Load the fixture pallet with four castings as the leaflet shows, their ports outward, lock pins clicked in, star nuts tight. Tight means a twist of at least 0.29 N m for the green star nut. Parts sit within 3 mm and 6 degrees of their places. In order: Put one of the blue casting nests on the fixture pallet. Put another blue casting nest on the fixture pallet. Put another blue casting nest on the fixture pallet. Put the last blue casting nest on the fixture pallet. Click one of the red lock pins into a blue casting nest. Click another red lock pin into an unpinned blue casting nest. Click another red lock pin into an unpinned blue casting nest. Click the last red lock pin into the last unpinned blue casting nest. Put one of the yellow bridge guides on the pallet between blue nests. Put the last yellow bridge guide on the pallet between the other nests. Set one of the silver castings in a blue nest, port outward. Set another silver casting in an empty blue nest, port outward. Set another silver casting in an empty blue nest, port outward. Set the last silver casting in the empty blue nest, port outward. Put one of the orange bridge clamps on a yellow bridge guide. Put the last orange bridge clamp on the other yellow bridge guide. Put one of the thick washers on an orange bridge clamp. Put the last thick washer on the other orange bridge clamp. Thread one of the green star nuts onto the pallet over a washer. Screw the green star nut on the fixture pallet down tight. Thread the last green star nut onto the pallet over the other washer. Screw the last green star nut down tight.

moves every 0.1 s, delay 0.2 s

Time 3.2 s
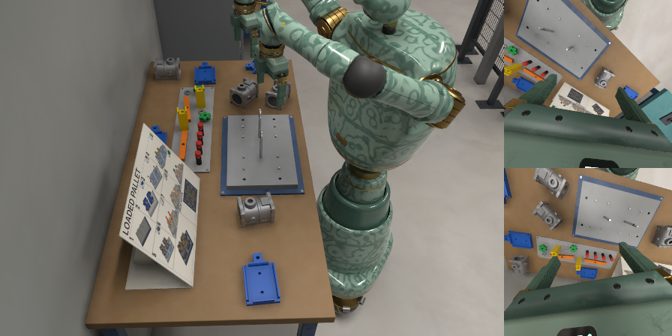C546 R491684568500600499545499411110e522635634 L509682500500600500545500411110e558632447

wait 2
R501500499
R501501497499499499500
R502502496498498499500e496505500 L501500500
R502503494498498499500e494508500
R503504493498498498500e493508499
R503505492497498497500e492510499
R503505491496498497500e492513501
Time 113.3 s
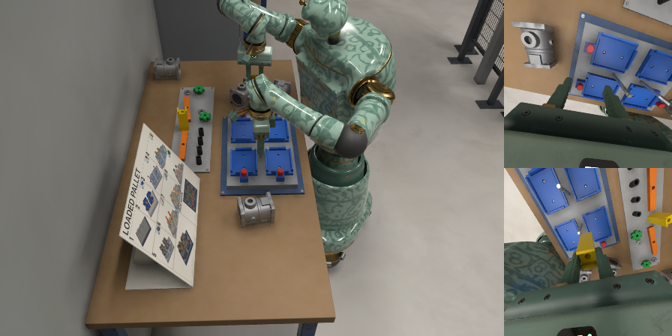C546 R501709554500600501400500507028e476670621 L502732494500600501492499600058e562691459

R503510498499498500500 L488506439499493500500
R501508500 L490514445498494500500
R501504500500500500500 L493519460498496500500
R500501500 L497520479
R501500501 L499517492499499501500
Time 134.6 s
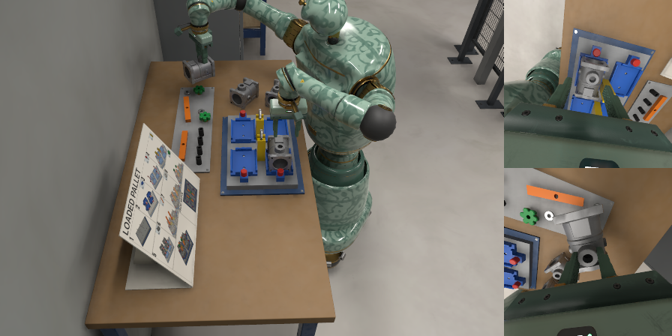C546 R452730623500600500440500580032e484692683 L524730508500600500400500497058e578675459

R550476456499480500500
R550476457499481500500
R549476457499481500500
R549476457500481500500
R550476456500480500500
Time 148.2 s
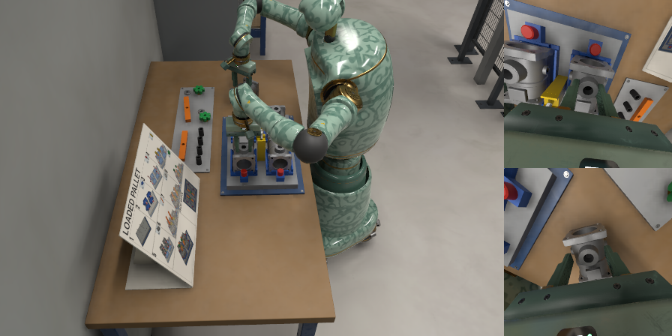C546 R486757614500600500419500559058e501699685 L490749510500600500400500497032e535690454

hold
R501499500500500500460 L501501500500500500516
R500500500500500500460
R500500500500500500460
R501500500500500500490 L500499500
R501500500500500500490
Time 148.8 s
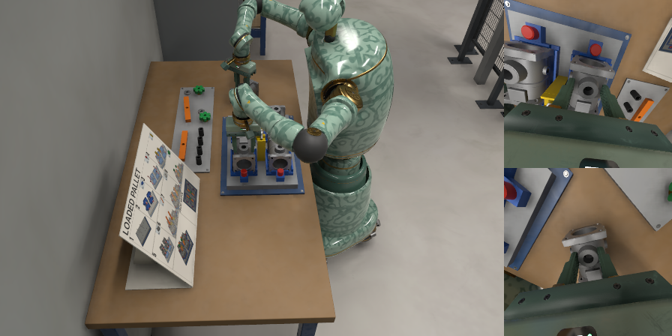C546 R486757614500600500419500559032e501699685 L490749510500600500400500497048e535690454

R501500500500500500490
L501495500
L501486500
R501494500 L499476501
R501484499500501500500 L497469503
R500472493500509501500 L488474508
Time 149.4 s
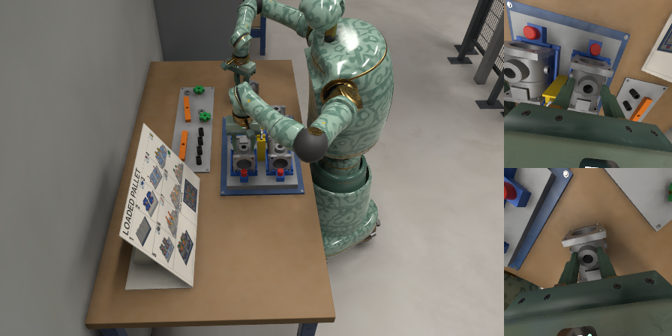C546 R486757614500600500419501559032e501699685 L490746510500600500400500497048e536689454

R500464484501522501500 L475491515
R500464476501532500500 L462507521500500500494
R500469472500537500500 L453516525
R501472471500539501500 L450520528
R501472471500539501500 L450521529
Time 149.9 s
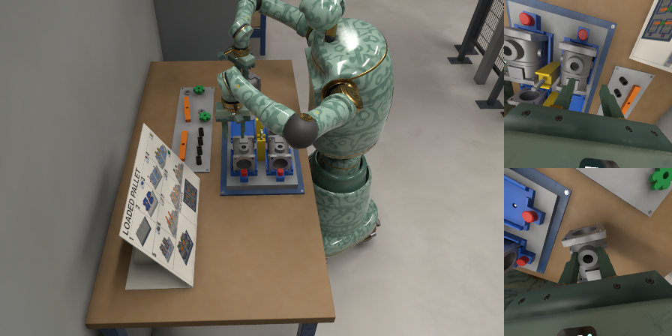C546 R486742607501600500446500584032e497692676 L476740518501600500400501497042e522684465

R502472471500539500500 L450520528e462510541
R502472471500540500500 L450520528e465512544
R501472471500540501500 L450520528
R501473471500539501500 L452520527
R502472471500539500500 L460517522
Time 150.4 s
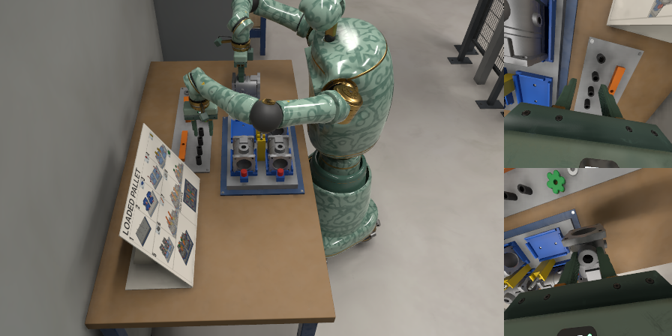C546 R487729592500600500511500599032e493687663 L451749532502600500400502497042e505688484

R502473472499539500500 L474512515
R502475471499539501500 L486506508
R502479471500540500500 L493502504
R502486471500538500500 L497501501
R502497473499536500500
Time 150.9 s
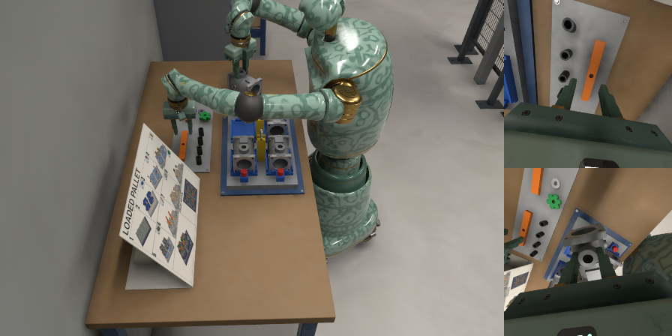C546 R487716576500600500576500565032e493680646 L434757542501600500400501497042e495696504

R502512478499531500500
R502528483499523500500
R502541489499515500500
R502550495500507500500e490541499
R502545499500502500500
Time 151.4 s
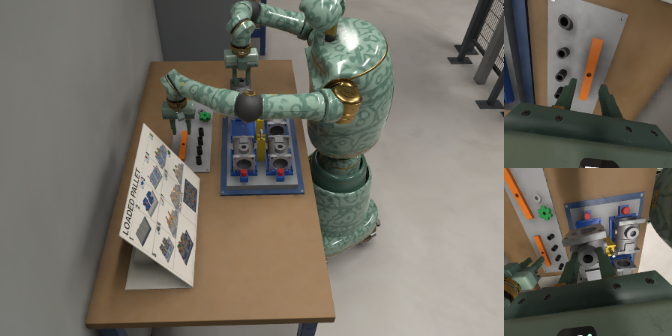C546 R487719563500600500600500509032e492684632 L433757542500600500400500497042e494697504

R502529500
R502514501
R501506501
R501502500
R501500500
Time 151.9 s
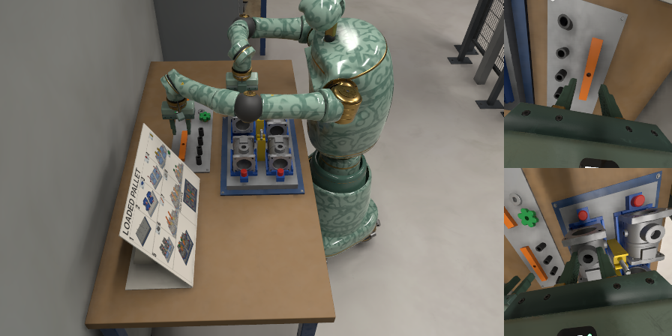C546 R488739562500600500600500502032e489699632 L433757542500600500400500497042e494697504

hold
hold
R501497500499500500500
hold
R501498500
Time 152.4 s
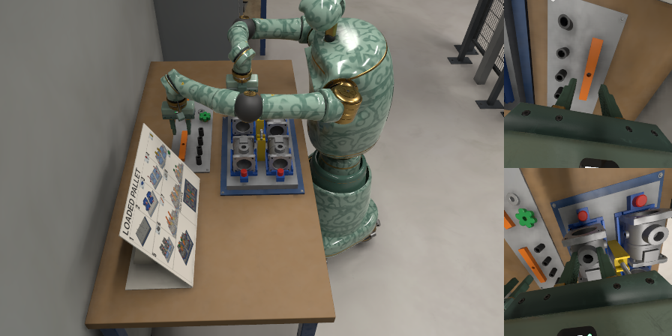C546 R488741562500600500600500502032e489700632 L433757542500600500400500497042e494697504

R502499501 L500503500
R503502502499501500500 L500511500
R502504502 L500520500
R501505501 L500527500
R501507500 L500527500
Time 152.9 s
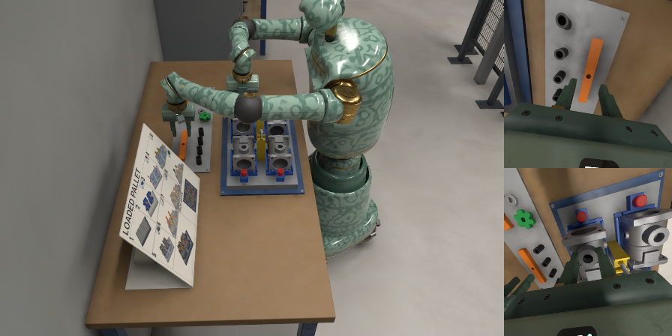C546 R488743562500600499600500501032e488702633 L432762542500600500400500497042e494700504

R502509500 L500520500
R502507500 L501512500
R501502500 L501505500
L501501500
L501500500
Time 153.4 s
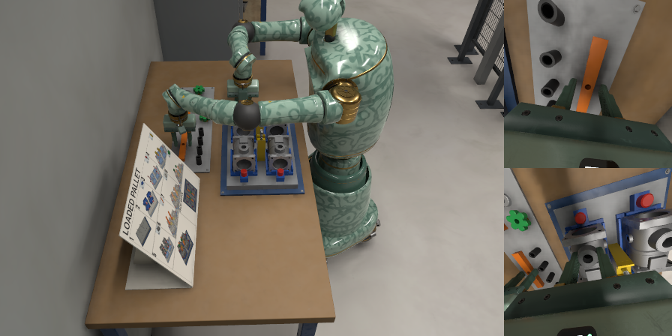C546 R488747562500600499600500501032e488705634 L432772542500600500400500498042e493705505

hold
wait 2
R501499500500500500516 L501499500500500500460
L501499500500500500460
L501499500500500500460
hold
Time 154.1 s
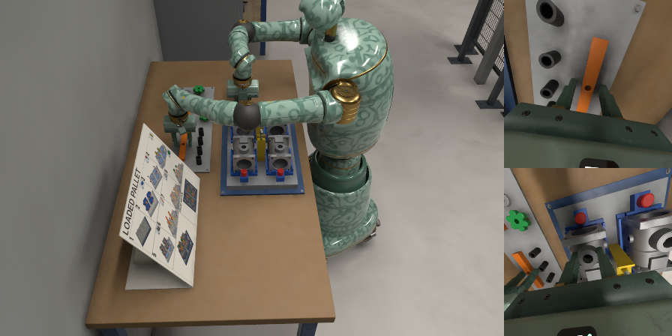C546 R488747562500600499600500501040e488705633 L432773542500600500400500498040e493706505

hold
hold
R501495500
R501486500
R497477502 L501493500e500493500
R491470506500499500500 L501482500e501487499
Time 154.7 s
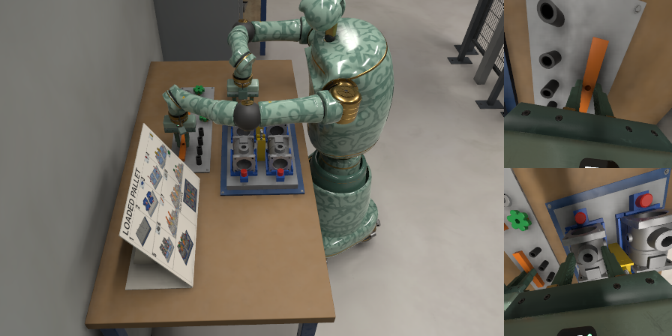C546 R488744562500600499600500501048e488703633 L432772542500600500400500498022e493706505

R481474513500498500500 L505465501500497501500e503478494
R468489521500498500500 L514447501500492500500e507467488
R458505526501497500494 L524441501500486500500e512459482
R453515529501497500500 L535447501500480500500e518458476
R453519529500497501500 L547457498500474499500e523458472
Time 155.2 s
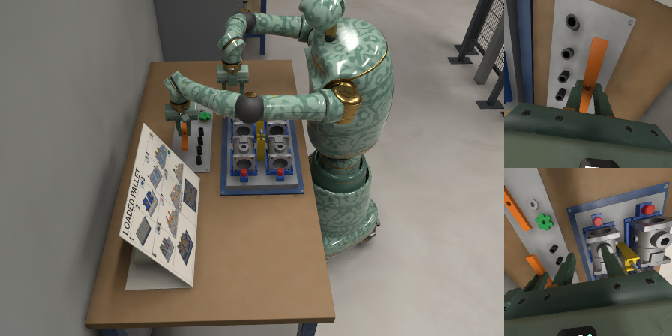C546 R474737571501600499600499505042e489696640 L438753542499600500401499486022e497692499

R453521530500496501500 L556465496501468499500e529459470
R452521530501496501500 L561471492501465499500e534462469
R451522530501496501500 L563475488500463498500e538464471
R453521529501496501500 L563477485500462498500e540470472
R454520529500497501500 L564478482500461498500e540484467
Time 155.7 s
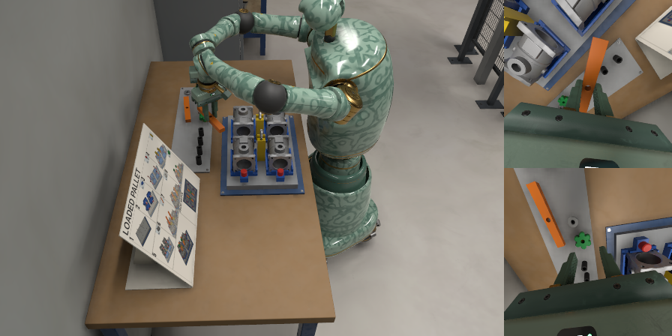C546 R448748587501600500599499512042e488701646 L467736539499600500426499433022e513671483

R461516524500497501500 L562478477500461499500e540498462
R474511516 L559479473500462499500e540508460
R486506508501499502500 L552485474500467499500e535515464
R494503503 L541496479500474499500e526519472
R497502502 L525505486500483499500e515517482
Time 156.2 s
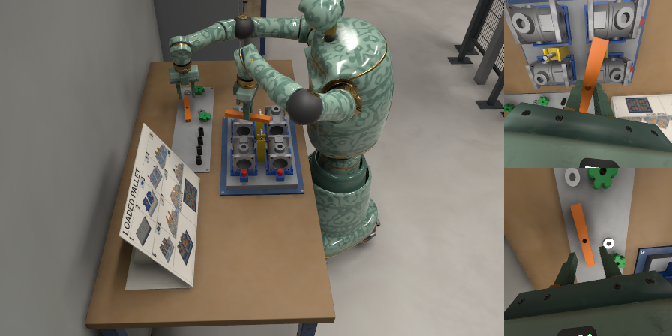C546 R431755597501600500599499516042e488704641 L498726526499600500486500401022e535670463

L511511494500492499500
L503511498
L501507500
L501503500
hold
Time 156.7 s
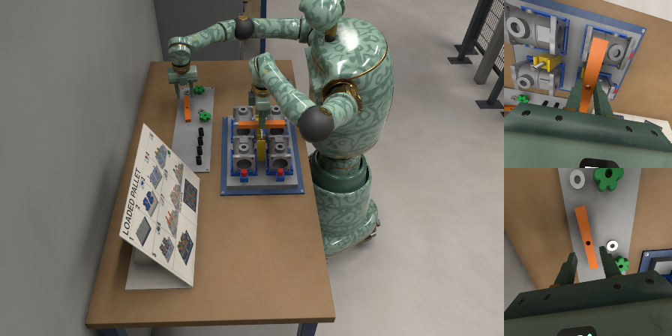C546 R430756598500600500599500516042e488704641 L505731523500600500502500400022e538676458

L501499500500499500500
hold
hold
hold
R501506500 L500501500
R501515500 L500503500499499500500
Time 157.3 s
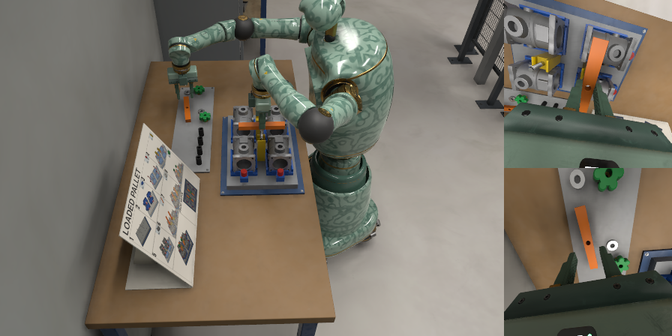C546 R430756598500600500599500516042e488704641 L505731522500600500503500400022e538677458

R501524501500501500500 L500504500
R501527501 L500504500
R501524501 L501505500
R501516500 L501504500
R501508500 L501502500
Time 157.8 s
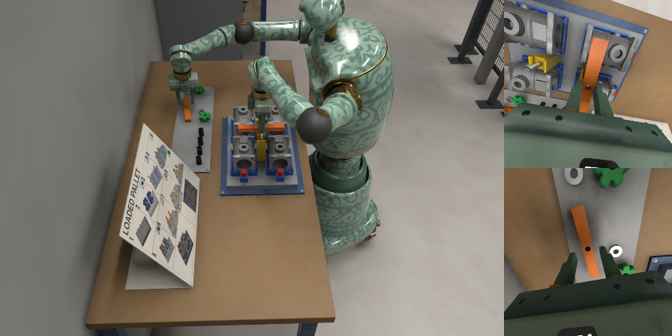C546 R430767598500600500599500515042e488711641 L505734522500600499504499400022e537678458

R501503500
hold
hold
hold
R501499500500500500460 L500503500
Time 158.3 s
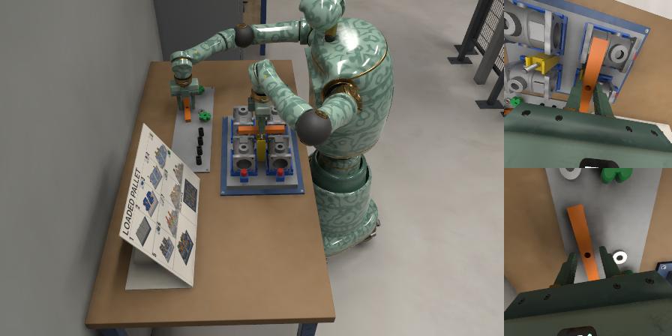C546 R430770598500600500599500515042e488713641 L505735522500600499504499400022e537678458

R501499500500500500460 L500509500
R500500500500500500460 L501514500
L501515500
L500514500
L500510500
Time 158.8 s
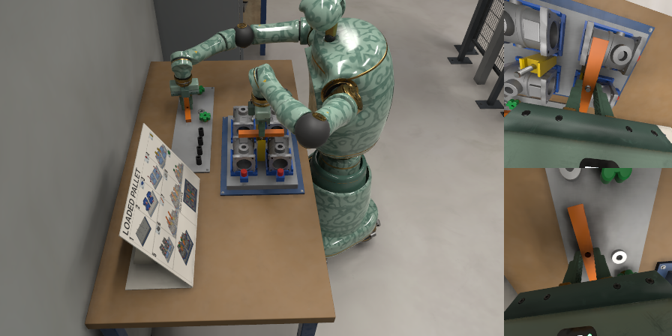C546 R430770598500600500599500515022e488713641 L505741522500600499504499400022e535681457

L500505501
L500501500
L500500500
hold
hold
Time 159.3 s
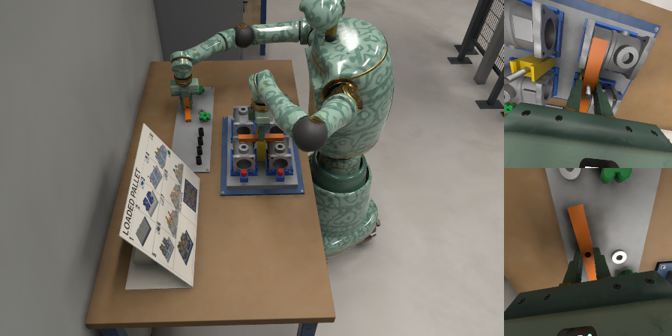C546 R430770598500600500599500515022e488713641 L505745522500600500504500400022e535683457

R501490500 L500500500500500500514
R502478499500499500500 L500500500500500500511
R508462495500495500500
R518451489500491500500 L502499500
R530453482500484500500 L502491500
R540461475500478499500 L501481500
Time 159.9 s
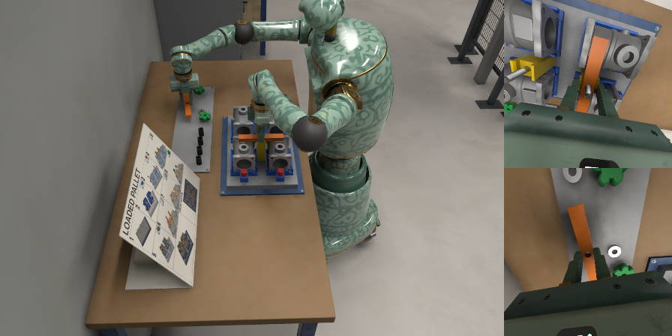C546 R431762597500600500598500519022e488708642 L504745522500600500504500400033e535683457

R548468470500474499500 L500470500500501500500
R551471467499472499500 L498463500500503500500
R552473467499472499500 L490469498500511500500
R553473467500472499500 L480481495500520500513
R553474467500471500500 L470494493500527500500
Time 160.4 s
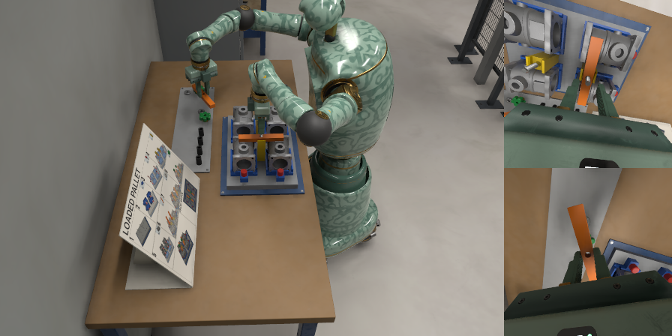C546 R452743583500600500583500556022e489695645 L504733522500600500502500400033e537678458

R552473466500471500500 L464500492500532500500
R552473467500471499500e506484474 L463502492499534500500
R553474467500471499500 L466502492499532501500
R552475467500472500500 L474502494500525501500
R549478469500474500500 L484502495500516501500
